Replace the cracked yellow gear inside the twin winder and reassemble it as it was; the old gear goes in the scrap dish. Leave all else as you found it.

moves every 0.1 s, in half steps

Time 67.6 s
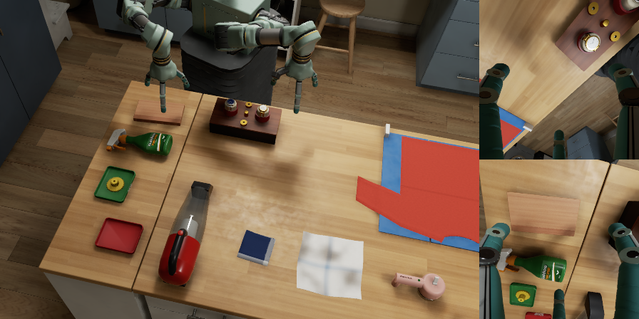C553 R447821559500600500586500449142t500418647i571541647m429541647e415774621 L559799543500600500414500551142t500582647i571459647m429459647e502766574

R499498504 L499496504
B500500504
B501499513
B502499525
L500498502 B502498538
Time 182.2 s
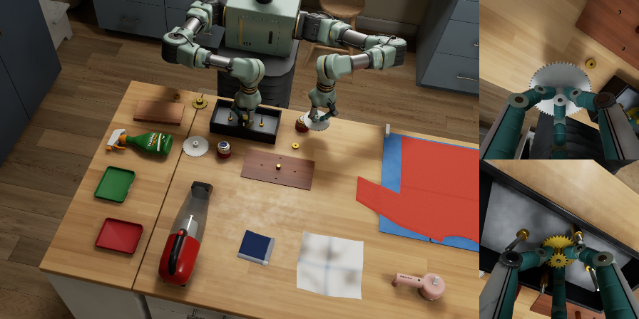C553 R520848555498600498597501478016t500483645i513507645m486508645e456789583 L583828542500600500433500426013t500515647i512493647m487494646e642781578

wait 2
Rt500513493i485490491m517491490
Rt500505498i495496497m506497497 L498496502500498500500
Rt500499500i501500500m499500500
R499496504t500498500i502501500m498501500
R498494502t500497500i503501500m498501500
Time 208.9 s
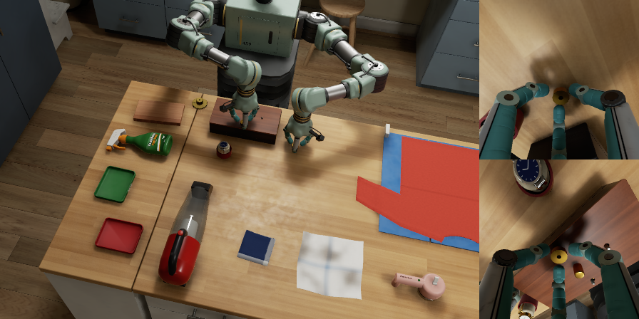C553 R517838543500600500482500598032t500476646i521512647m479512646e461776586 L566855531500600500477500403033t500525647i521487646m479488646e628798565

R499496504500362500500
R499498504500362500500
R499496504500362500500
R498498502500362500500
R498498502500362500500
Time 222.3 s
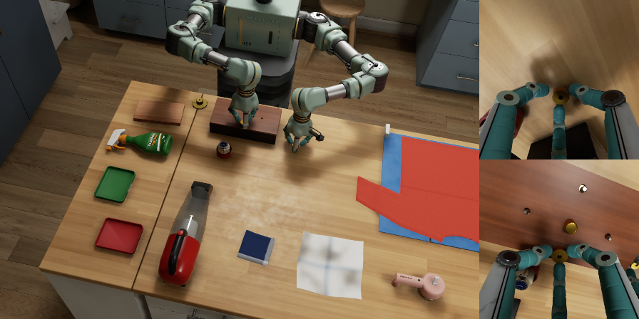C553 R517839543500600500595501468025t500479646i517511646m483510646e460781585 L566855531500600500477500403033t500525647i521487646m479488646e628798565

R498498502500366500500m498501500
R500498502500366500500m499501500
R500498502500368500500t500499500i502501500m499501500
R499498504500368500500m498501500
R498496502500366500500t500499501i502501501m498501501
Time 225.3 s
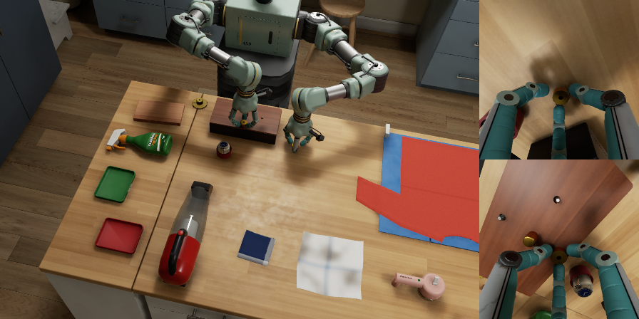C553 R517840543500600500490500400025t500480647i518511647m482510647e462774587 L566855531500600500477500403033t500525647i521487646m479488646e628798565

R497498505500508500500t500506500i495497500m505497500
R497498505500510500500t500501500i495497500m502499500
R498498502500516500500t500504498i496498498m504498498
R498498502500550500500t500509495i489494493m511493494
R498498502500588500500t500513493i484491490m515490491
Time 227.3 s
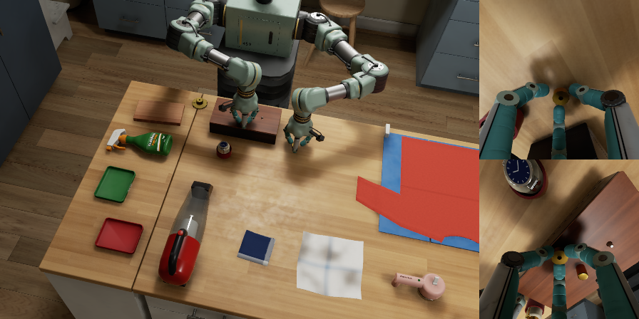C553 R517840543500600500512500599018t500484646i515508646m485509646e461777586 L566855531500600500477500403033t500525647i521487646m479488646e628798565

R497496505500594500500
R497496505500582500500
R497496505500578500500
R497496505500576500500e501514494
R497496505500576500500
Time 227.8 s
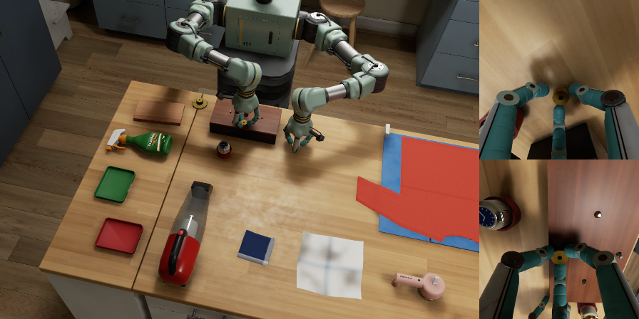C553 R517840543500600500569500573018t500484646i516507646m486510646e460779585 L566855531500600500477500403033t500525647i521487646m479488646e628798565

R497496505500576500500m516487490
R497496507500574500500i479493488m515486490
R499496506500560500500
R501496504500544498500t500510495i484500493m509486493
R500496502500530498500t500511495i482501493m510483492
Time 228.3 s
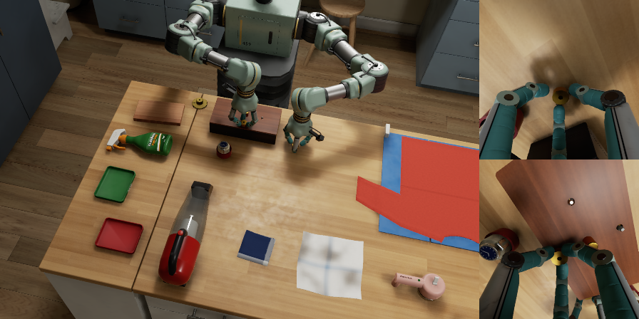C553 R517840543500600500594500534018t500484646i516503645m487513646e460780585 L566855531500600500477500403033t500525647i521487646m479488646e628798565

R500496502500526500500t500513494i479501491m511481490
R500496502500526500500t500514493i477500490m513479489
R500496502500526500500i477501489
R498496502500526500500i477502489m512478488
R498496502500526500500i476503489
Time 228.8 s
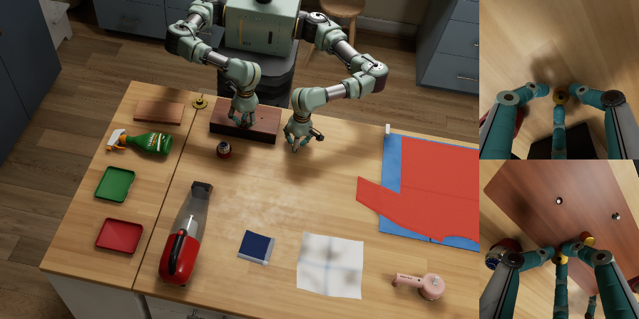C553 R517840544500600500599500517017t500484646i516503646m487512646e460781585 L566855531500600500477500403033t500525647i521487646m479488646e628798565

R498498502500494500500t501514493m511477488
hold
Rt501514493i476504489m512477488
hold
hold
R500498502500500500500t500508497i487501495m510490495 Lt500495500i496503500m503502500
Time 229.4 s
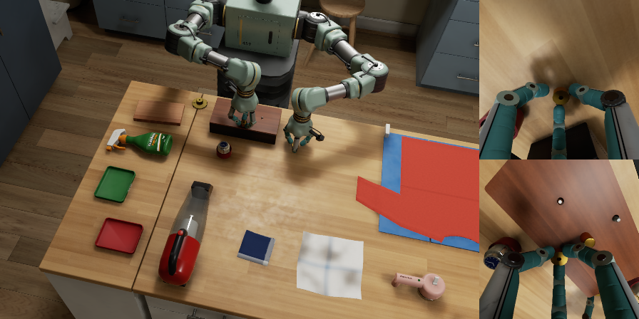C553 R517840544500600500598500520017t500484646i515505646m484509646e460781585 L566855531500600500477500403033t500525647i521487646m479488646e628798565

Rt500501500i499500500m501499500
Rt500499500i501501500m499501500 Lt500495500i496503500m503502500
R498496502t500498500i502502500m498501500 Lt500494500i496502500m504502500
R498494502t500497499i502503499m497501499 Lt500494500i496502500
R498488502t500493500i505506500m494503500 Lt500499499i496502500m499500500
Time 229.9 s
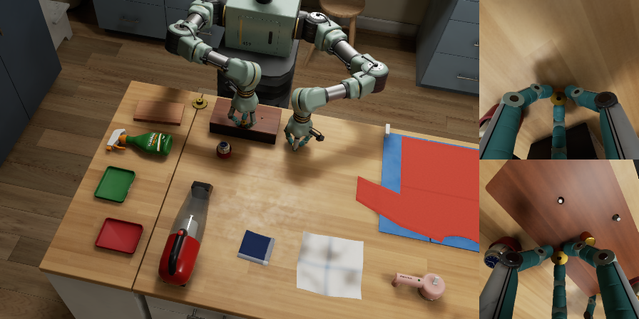C553 R517840543500600500598500520023t500481647i518506646m482511647e460780585 L566855531500600500477500403021t500517647i516490647m483490647e628798565

R498474500t500485500i514512500m487507500 Lt500496498i495503498m504503498
R493462497500504500500t500479500i518514501m483510500 L498492502500496500500t500490495i488507493m512507494
R480462479500514500500i514510501m487507500 L497470505500484500500t500488495i487508492m515508493
R465472457500524500500t500491500m492504500 L491444510500466500500
R448486434500532498500 L473420523500442500500
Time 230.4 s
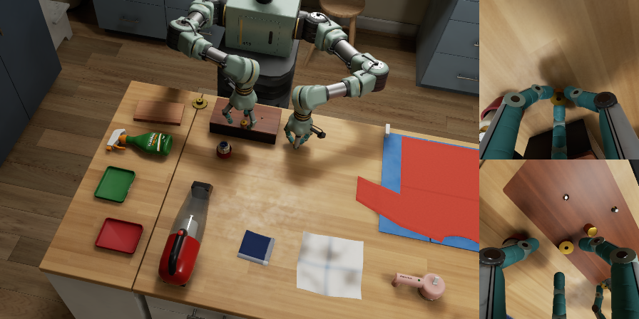C553 R514833540500600501599500512066t500459646i535520647m465520647e461777586 L566851531500600500486500401019t500516646i515491646m484491646e628796565

R438496419498536498500 L454410538500422500500t500490495
R436510417498538500500 L430418554500408500500t500489495i486509492
R441520427498536500500 L416434567500402500500t500488494i484510491m515508492
R457528446498530500500 L407454574500402500500t500486493i483511489m517509490
R474530468498522500500 L404468579502402500500i482511489m518509490
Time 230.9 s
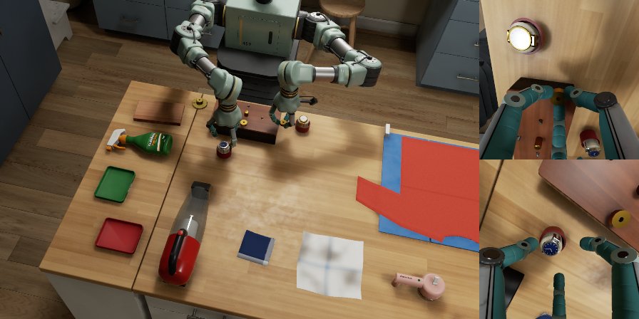C553 R502836522500600500599500485068t500458647i536520647m464521647e465782583 L551835543500600499552500414018t500516646i515491646m484491646e617790562

R488522486 L402480581502400500500
R493510497500506500500 L400488582500400500500
L404494579500404500500
L409496574500410500500
L425498561500426502500
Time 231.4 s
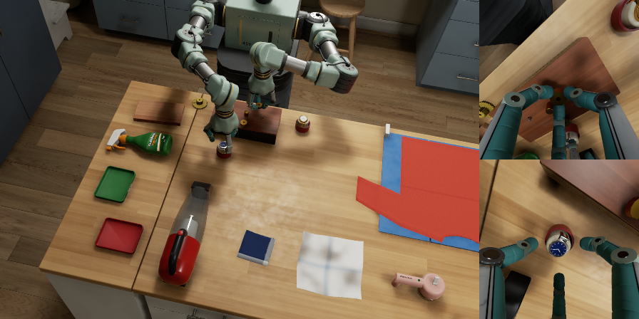C553 R500839520500600500598500479068t500458647i536520647m464521647e466784582 L529833560500600500596500472018t500516646i515491646m485491646e596792556

L445498546500444502500
L470498527500468500500
hold
L499498504502496500500
hold
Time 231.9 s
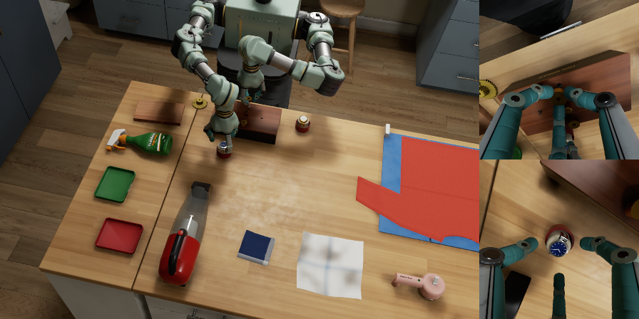C553 R500839520500600500598500479068t500458647i536520647m464521647e466784582 L522833566500600500600500498018t500516646i515491646m485491646e587794555

R501498504
hold
hold
R501498506
hold
hold
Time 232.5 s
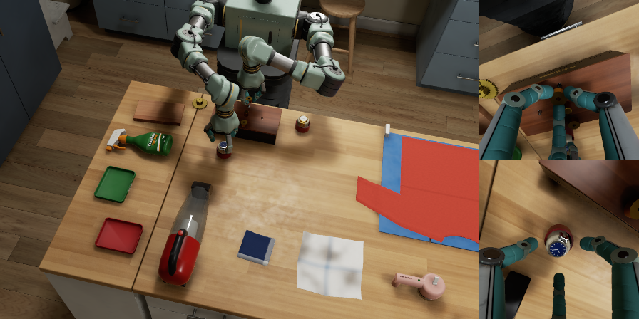C553 R500839520500600500598500479068t500458647i536520647m464521647e466784582 L522833566500600500600500498018t500516646i515491646m485491646e588795555

R499496504
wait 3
R499510506 L500504500498500500500
R499524506 L502512500
R499542506 L502520500i481511488
R499550504 L500522500
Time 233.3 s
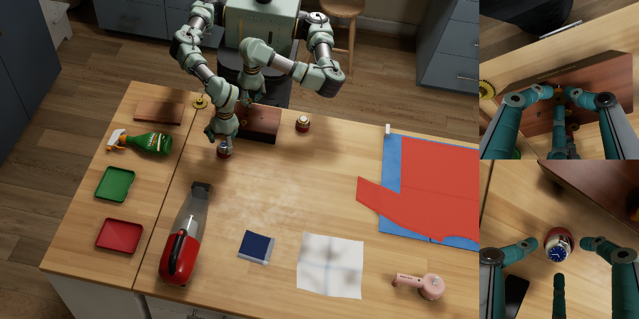C553 R500842521500600500598500479068t500458647i536520647m464521647e464786582 L522834566500600500600500498018t500516646i515491646m485491646e588796555

R501550504 L500518502
R501542504 L500512502
R501524504 L500508502
L500508502
hold
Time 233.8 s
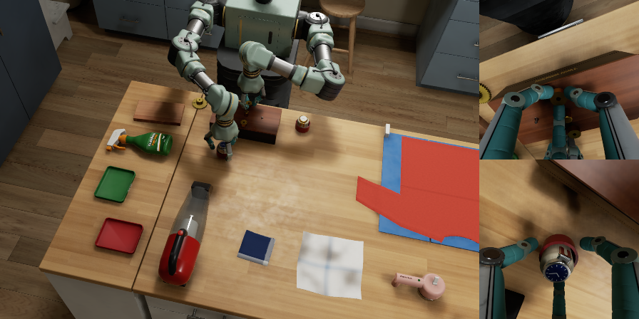C553 R500851521500600500598500479068t500458647i536520647m464521647e463791581 L522839566500600500600500498018t500516646i515492646m485491646e588799555

Lt500491496i487507493m512505495
Lt500490495i485508492m513506494
Li486508492m512505494
Lt500491496m512506494
L498498502500508500500t500488494i483509490m515508492
L498498502500546500500t500487494i481510489m516509491e500500500
L498498500500590500500t500488494i483509490m515507492
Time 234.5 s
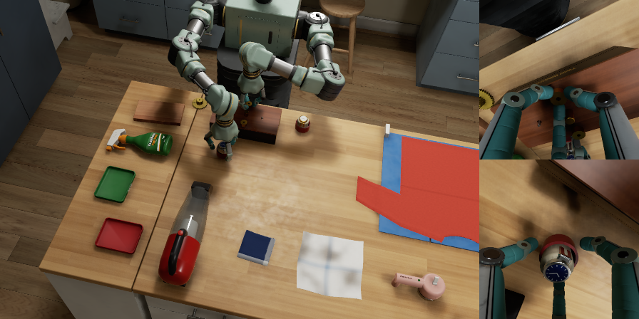C553 R500851521500600500598500479068t500458647i536520647m464521647e463791581 L522839566500600500598500482018t500516646i515491646m484491646e588799555

L496498501500622500500t500487494i482511489m517508491
R499498504 L496498503500632500500t500486493i481511488m518508490
L496498503500632500500
L496498503500632500500
L495498505500634500500
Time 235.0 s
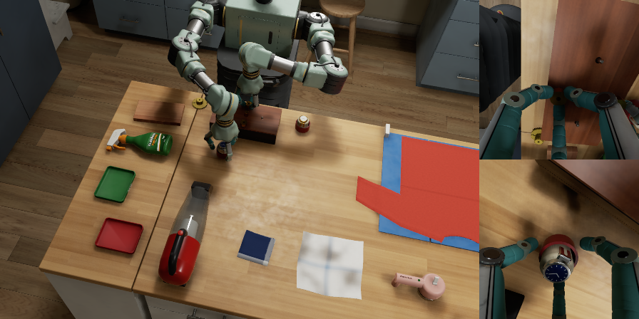C553 R500851521500600500598500479068t500458647i536520647m464521647e462791581 L522839565500600500537500407018t500516646i515491646m485491645e590792556

L495498505500634500500
L497498505500634500500
L497498507500634500500
L497498507500634500500
L497498507500634500500
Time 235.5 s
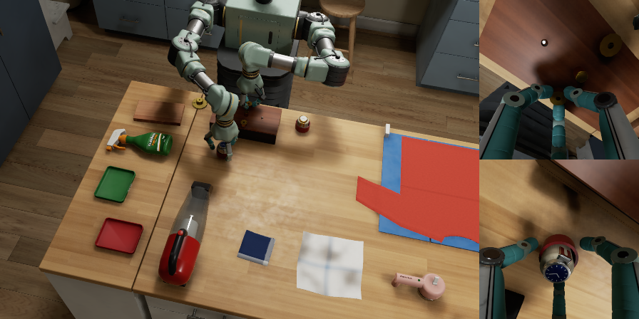C553 R500852521500600500598500479068t500458647i536520647m464521647e462791581 L522839566500600500439500421018t500516646i516491646m485491645e591785558

L497498509500634500500e503488504
L499498508500634500500
L499498508500634500500
L501498508502634500500
L501498508500632500500
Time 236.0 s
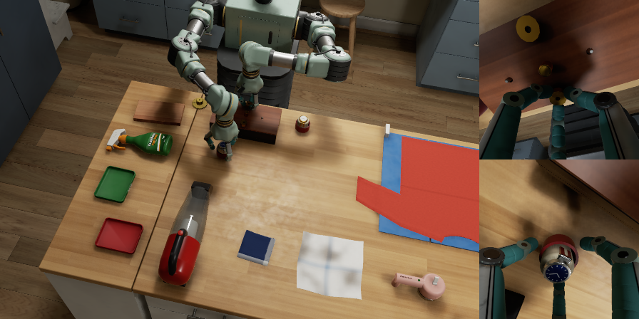C553 R500852521500600500598500479068t500458647i536520647m464521647e462791581 L522839566500600500401500513018t500516646i516491646m486490645e591781559

L501498506500632500500
L503498506500634500500
L503498506500634498500
L503498506500634498500
L503498504500634498500
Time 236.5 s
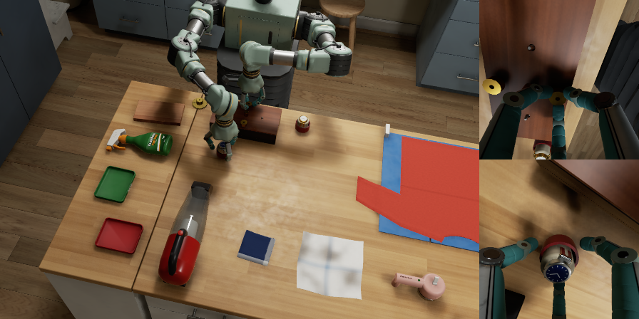C553 R500851521500600500598500479068t500458647i536520647m464521647e462791581 L522839566500600499461501592018t500515646i516491646m486490645e592777561

L503498504502634500500
L502498502502634500500
L502498502500632500500
L502498502500626500500
L500498502500588500500
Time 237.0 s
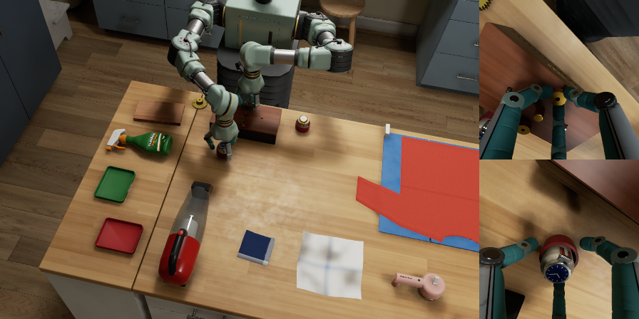C553 R500851521500600500598500479068t500458647i536520647m464521647e462791581 L523839566499600500557500582018t500515646i515491646m485490645e593775562

L500498502t501488494m517509491
hold
hold
hold
L500498502498498500500t500494497i489506495m509505496
L498496502500488500500t500499500i499500500m501500500
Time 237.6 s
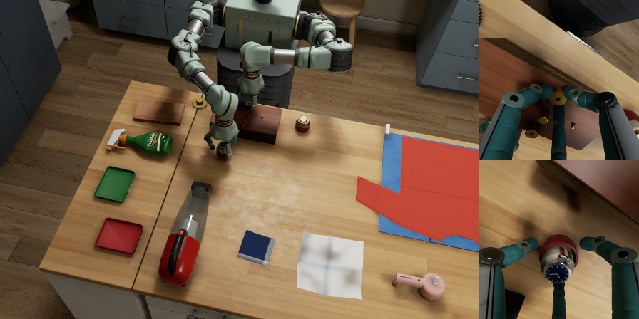C553 R500851521500600500598500479068t500458647i536520647m464521647e462791581 L523839566500600500565500576018t500516646i515491646m485490646e592774562

L498492502500448500500t500501500i501499500m499499500
L498490502500406500500t500502500i502499500m498499500
L498492502500378500500t500503499i503498499m497499499e497512494
L498494502500368500500t500506500i504498500m496498500e497516492
L498498502500366500500i504498500m497499500
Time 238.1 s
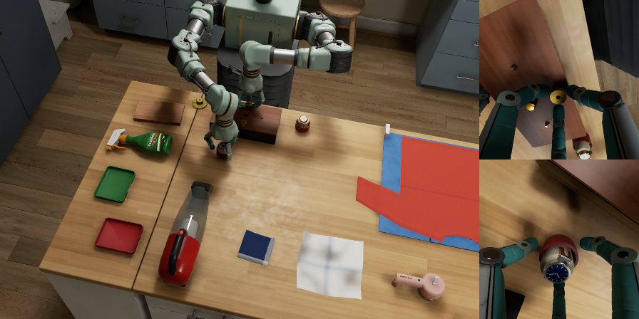C553 R500851521500600500598500479068t500458647i536520647m464521647e462791581 L522838566500600500503500600027t500520646i519489646m481488646e592775561

L498498502500366500500i502499501
L498498502500366500500
L501498504500366500500t500501500m499500501
L501498504500366500500
L500498502500366500500
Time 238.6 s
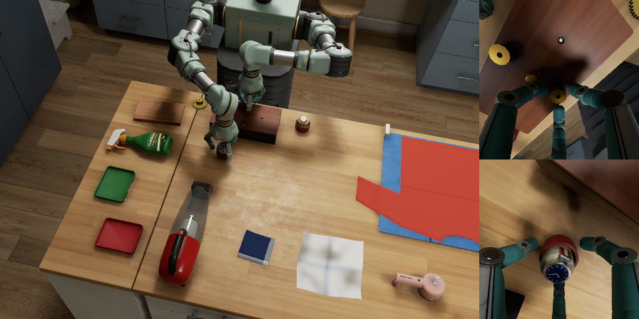C553 R500851521500600500598500479068t500458647i536520647m464521647e462791581 L522838566500600500410500544033t500524647i521488647m479488647e592778560

L500496502500366500500e496524490
L500498502500364500500
L500498502500364500500
L500498502500366500500
L499498504500366500500
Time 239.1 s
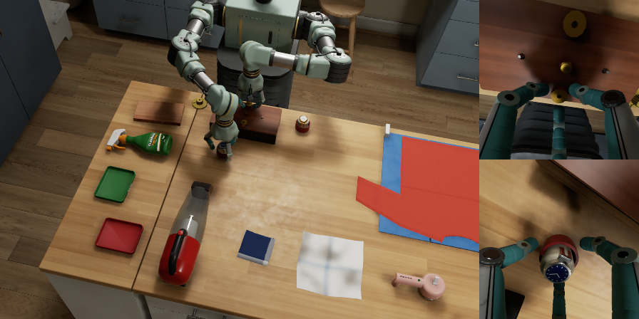C553 R500852521500600500598500479068t500458647i536520647m464521647e462791581 L522838566500600500417500444033t500525647i521488647m479488647e592783558

L498498502500366500500
L499498504500366500500
L500498502500366500500
L501498504500366500500
L500498502500366500500e490534491
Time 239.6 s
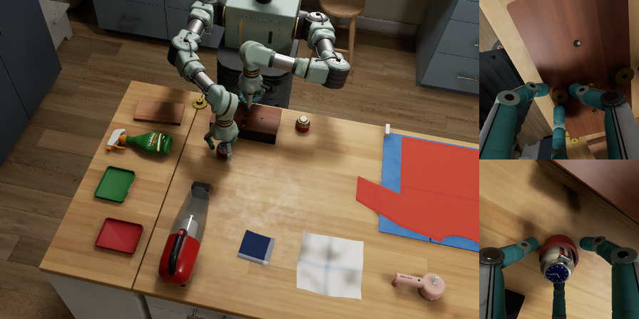C553 R500851521500600500598500479068t500458647i536520647m464521647e462791581 L522838566499600500507500400033t500525647i521488647m479488647e591787557

L500496502500366500500
L498498502500366500500
L498498502500366500500
L499498504500366500500
L501502504500366500500
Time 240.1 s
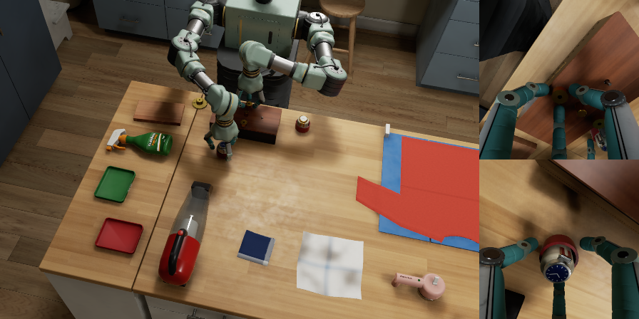C553 R500851521500600500598500479068t500458647i536520647m464521647e462791581 L522838566500600500590500456033t500525647i521488647m479488647e589794555

L500504502500374500500
L500504502500412500500
L500500502500456500500
hold
hold
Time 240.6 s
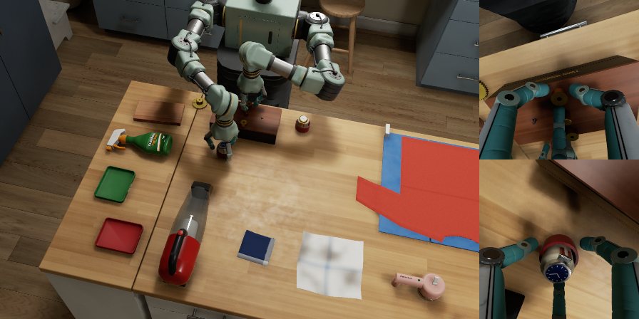C553 R500851521500600500598500479068t500458647i536520647m464521647e462791581 L522839566500600500600500505033t500525647i521488647m479488647e588799555

hold
L498498502500504500500t500495500i495503500m505503500
L498498502500506500500
L498498502500508500500t500495500i495503500m505503500
L501498504500508500500t500495500i495503500m505503500
L501498504500510500500t500497500i495503499m501500499
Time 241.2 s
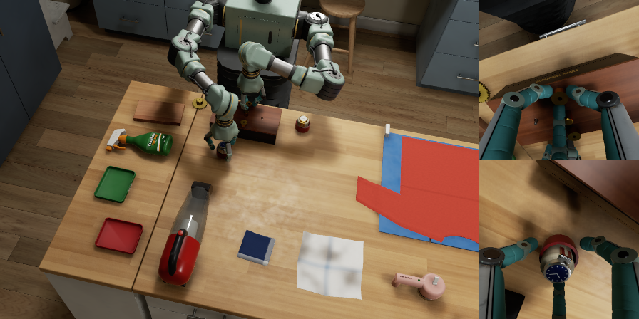C553 R500851521500600500598500479068t500458647i536520647m464521647e462791581 L522839566500600500600500500022t500519647i516491647m483490648e588798555

L501498504500516500500t500500499i494503500
L501498504500552500500t500495498i495504497m508504496
L500498502500592500500t500490495i489507493m515509493
L500498502500622500500t500488495i488509491m517510492
L500498502500630500500t500488495m515509493
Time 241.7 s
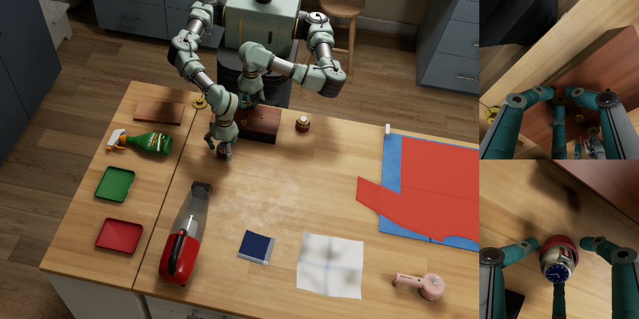C553 R500851521500600500598500479068t500458647i536520647m464521647e462791581 L522839566500600500589500454018t500518646i513491646m485491646e589795555

L500496502500634500500t500487494i486510491m516510491e505476505
L500496502500634500500t500485493i485511490m517511490
L498496502500634500500t500484492i483512489m519512489
L498496502500632500500
L498496502500634500500t500485493i485511490m516511490
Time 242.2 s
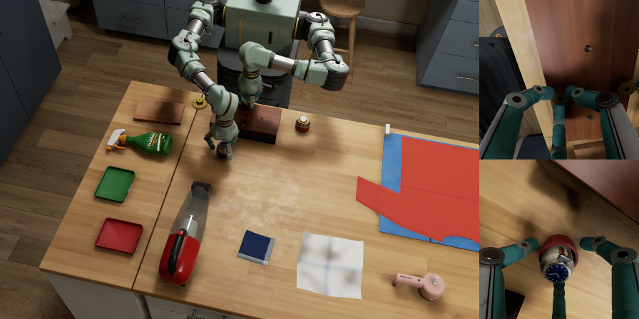C553 R500851521500600500598500479068t500458647i536520647m464521647e462791581 L522839566500600500505500400017t500518646i513492646m486491646e591789557

L498496502500634500500t500487494i486510492m514510492
L498496502500634500500i487509493m513509493
L496496503500634500500t500486494i485511491m515511492
L497498505500634500500t500484492i483512489m516512490
L497498505500634502500i482513488m517513489
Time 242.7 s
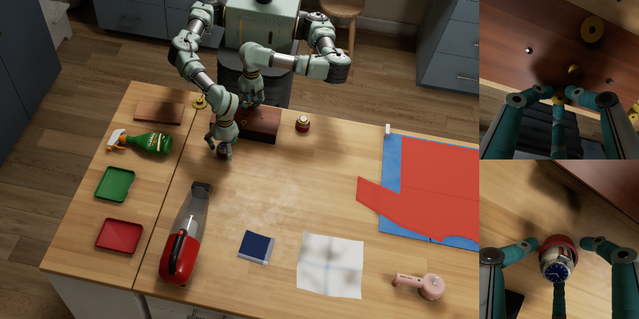C553 R500851521500600500598500479068t500458647i536520647m464521647e462791581 L522839566500600500416500445018t500518646i514492647m486491647e591783558

L497496505500634502500t500484492
L497496505500634500500
L497496507498634500500
L497498507500634500500
L497498507500634500500
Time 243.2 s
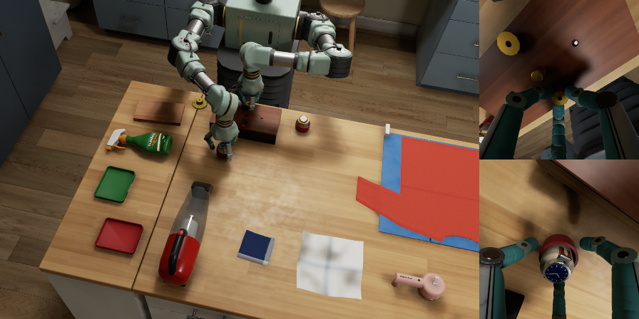C553 R500852521500600500598500479068t500458647i536520647m464521647e462791581 L522839566500600500410500544017t500518646i514492647m486491647e592778560

L497496507500634500500e496498501
L499496506500634500500
L499498506500634500500m516514489
L499496508500634498500
L499496508500634498500
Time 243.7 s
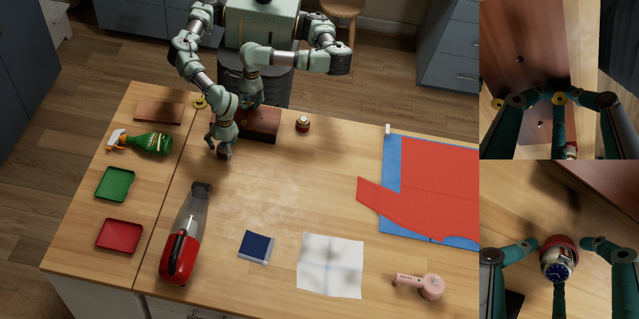C553 R500851521500600500598500479068t500458647i536520647m464521647e462791581 L522839565500600499493501600018t500517646i513491647m486491647e592776561

L501498508500634498500
L501498506502626500500
L501496506502588500500
Li484515488m517515489
L501498506500512500500
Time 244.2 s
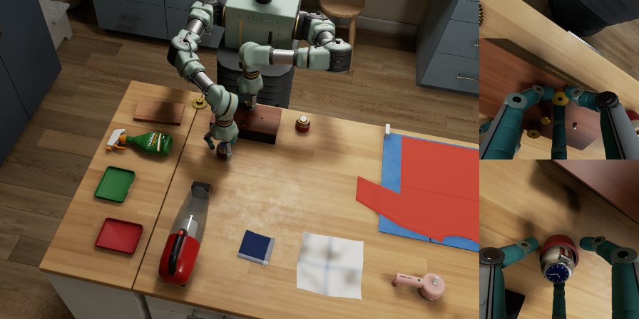C553 R500851521500600500598500479068t500458647i536520647m464521647e462791581 L522839566500600500567500575017t500518646i513491646m485491647e592774562

hold
hold
L503496506500496500500t500488495i488511492m513511492
L503496506500486500500t500496499i496504498m505504498
L503494506500446500500t500501500i501500500m499500500
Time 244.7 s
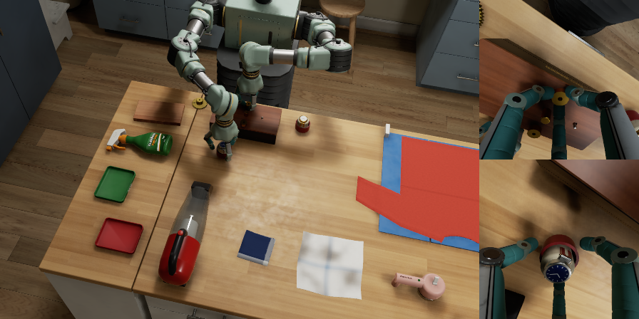C553 R500852521500600500598500479068t500458647i536520647m464521647e462791581 L522839566499600499564501577019t500518647i514491647m484490647e592774562

L503492506502404500500t500502500i502499500m498499500
L501492504502374500500t500503499i502499499m497500499
L501494504500366500500t500504499i503498499m497500499
L500496502500364500500t500504500i506497499m496498499
L500498502500366500500i506497500m497498500
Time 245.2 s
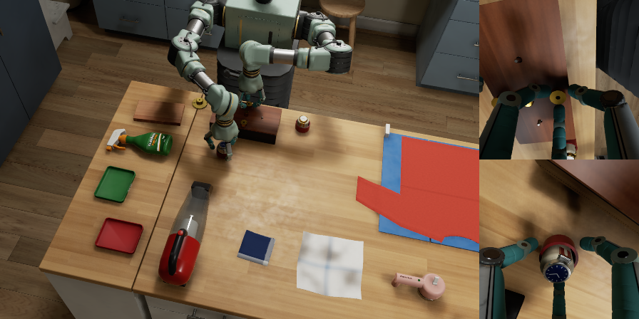C553 R500851521500600500598500479068t500458647i536520647m464521647e462791581 L522838566500600500474500596030t500523646i519488646m480489646e592775561

L500498502500366500500i504498500
L500498502500366500500i501500500
L499498504500364500500t500501500
L500498502500364500500e498524490
L500498502500364500500
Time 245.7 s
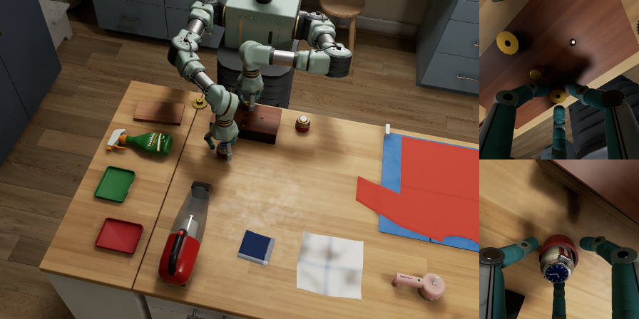C553 R500851521500600500598500479068t500458647i536520647m464521647e462791581 L522838566500600500403500525033t500525646i522488646m479488647e592778560

L500498502500366500500
L500498502500366500500
L499498504500366500500
L499498504500364500500
L499498504500364500500
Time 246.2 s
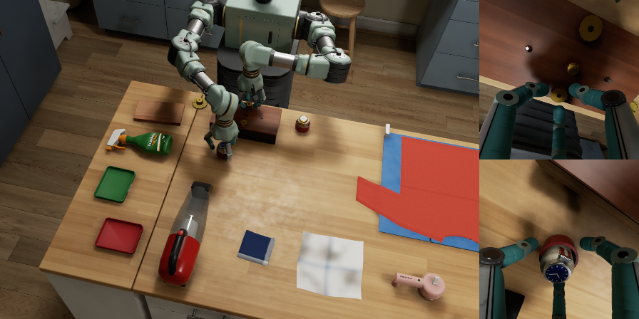C553 R500851521500600500598500479068t500458647i536520647m464521647e462791581 L522838566500600500430500428033t500525646i522488646m479488647e592783558

L500498502500366500500
L500498502500366500500
L500498502500366500500
L500498502500364500500e492532491
L500498502500364500500
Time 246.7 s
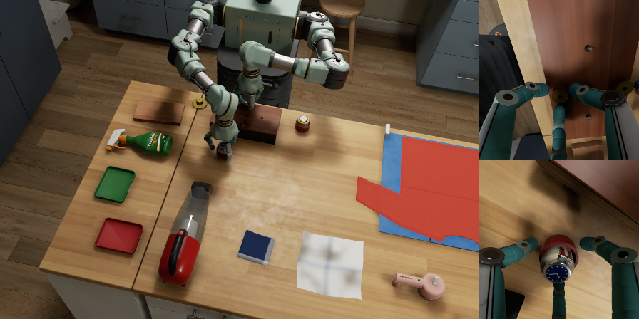C553 R500851521500600500598500479068t500458647i536520647m464521647e462791581 L522838566500600500528500404033t500525646i522488646m479488647e591788557

L498498502500366500500
L498498502500366500500
L499498504500366500500
L501500504500364500500
L501504504500372500500
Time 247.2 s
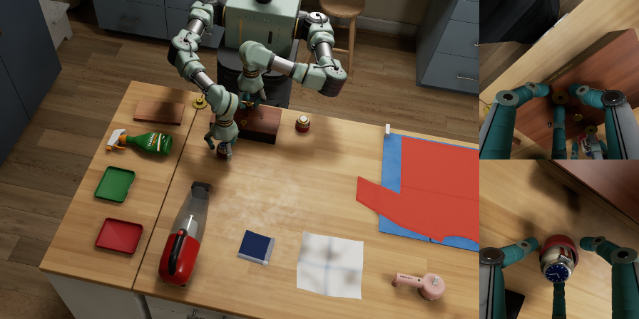C553 R500851521500600500598500479068t500458647i536520647m464521647e462791581 L522839566500600500597500477033t500525646i522488646m479488647e589795555

L500504502500412500500
L500502502500458500500
hold
hold
L498496502500500500500
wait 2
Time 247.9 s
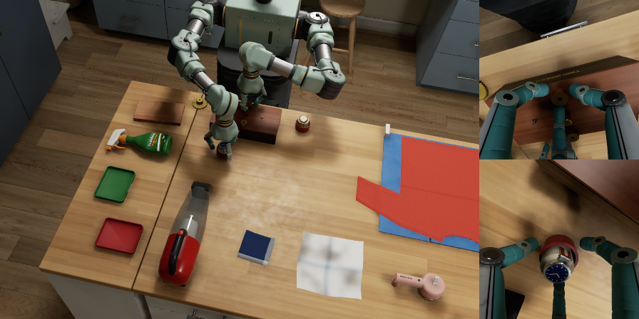C553 R500851521500600500598500479068t500458647i536520647m464521647e462791581 L522839566500600500600500505033t500525646i522488646m479488647e589798555

L500498502500504500500t500496500i497501500m504502500
L501498504500506500500i497502500
L501498504500508500500t500495500i497502500m504502500
L500498502500508500500t500495500i497502500m504503500
L500498502500508500500t500496500i497502500m504503500
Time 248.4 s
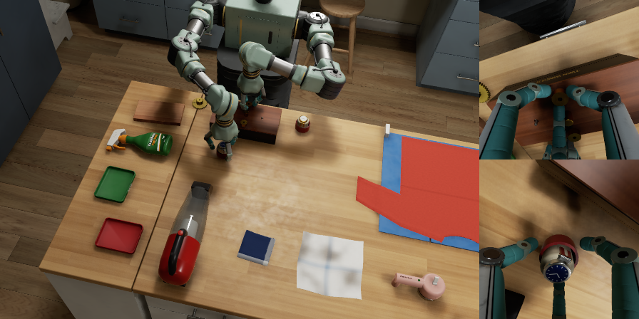C553 R500851521500600500598500479068t500458647i536520647m464521647e462791581 L522839566500600500600500501024t500519647i518490646m483490647e589797555

L500498502500516500500t500501500i497502501m501500500
L500498502500552500500t500501500i497502501
L498498502500594500500i496502500m500500499e505484503
L498498502500622500500i495503500
L498498502498632500500t500495498i495503497m506503497
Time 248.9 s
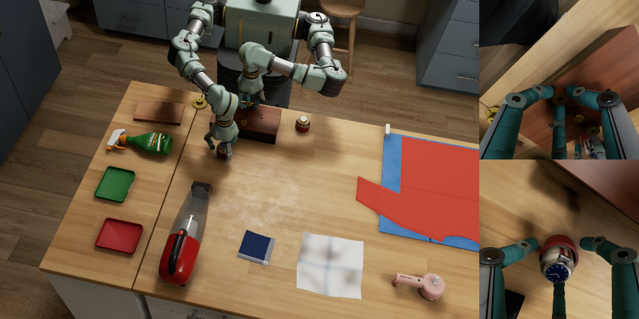C553 R500852521500600500598500479068t500458647i536520647m464521647e462791581 L522839566500600500589500454022t500520647i514491647m483490647e590794555

L500498502498632500500t500489495i489507493m513508493
L500498502498634500500t500484493i484512489m519511490
L500496502500634500500t500488495i489510493m512507494
L500496502500634500500i488510492m512508494
L500496502500634500500t500487494i486511491m513509493
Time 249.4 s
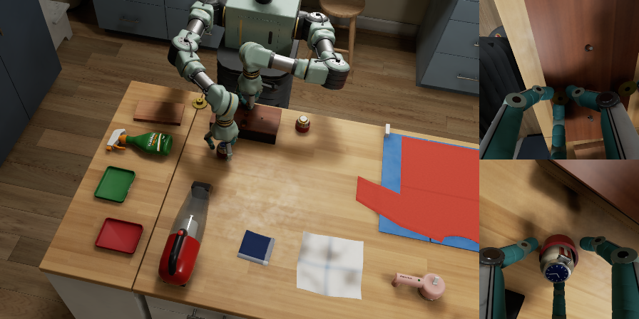C553 R500851521500600500598500479068t500458647i536520647m464521647e462791581 L522840566500600500505500400018t500519646i513491646m486491646e591788557

L498496502500634500500t500485493i485513490m515510492
L498496502500634500500i484513489m516511491
L498496502500634500500e499486504
L496496503498634500500i484514489
L496496503498634500500
